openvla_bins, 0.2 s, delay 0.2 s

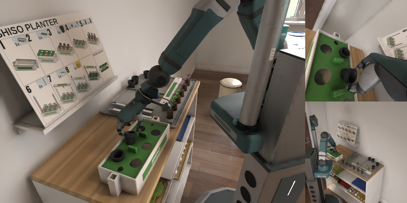R -84 111 750, -3 77 64, -92 22 -31, 29, tips 15 17 124, 15 77 125, 6 44 70. Base. Camera 1438, -4 -86 -51

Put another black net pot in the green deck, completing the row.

134 109 161 129 144 138 105 128 127 128 128 129 128 128 128 129 128 128 128
